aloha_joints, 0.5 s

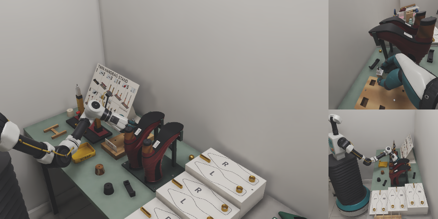R joints 31 23 72 -37 -85 138, 536 -576 143, 58 -49 -65, -64 -76 0, 20, tips 15 28 124, 24 62 126, 7 64 125, -10 40 66, -21 39 60. Torso joints 294. Base. Camera -808 -903 1076, 85 10 -52, 12 -99 0
[0.545, 0.402, 1.251, -0.638, -1.477, 2.412, 0.21, 0.015, 0.028, 0.124, 0.024, 0.062, 0.126, 0.007, 0.064, 0.125, -0.010, 0.040, 0.066, -0.021, 0.039, 0.060, 0.294, 0.000, 0.000, 0.000]

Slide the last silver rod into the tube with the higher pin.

[0.545, 0.400, 1.246, -0.646, -1.471, 2.418, 0.02, 0.016, 0.036, 0.123, 0.023, 0.057, 0.125, 0.006, 0.058, 0.124, -0.010, 0.040, 0.065, -0.021, 0.039, 0.058, 0.294, 0.000, 0.000, 0.000]
